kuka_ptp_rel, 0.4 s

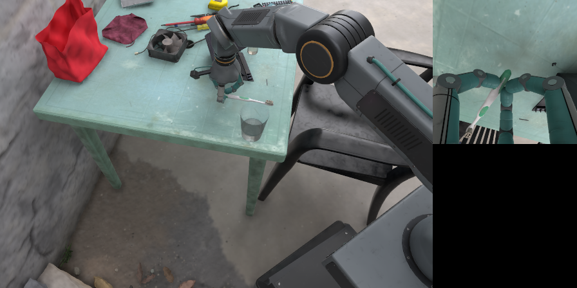R joints -7 71 50 -19 70 35, 727 83 53, 0 0 -100, 68 -73 1, 7, tips 0 -17 133, 6 6 131, -6 7 131. Torso joints 492. Camera 194 447 796, 45 -28 -85, -54 -84 -1

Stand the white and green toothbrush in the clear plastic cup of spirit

PTP_REL {A1 0.14, A2 -0.87, A3 1.22, A4 0.76, A5 -0.83, A6 -0.11}
GRIP(0.0)
SET_thumb({thumb_x 0.0, thumb_y 0.8, thumb_z -0.9})
SET_index({index_x 1.0, index_y -0.2, index_z 0.1})
SET_middle({middle_x -1.0, middle_y -0.2, middle_z 0.1})
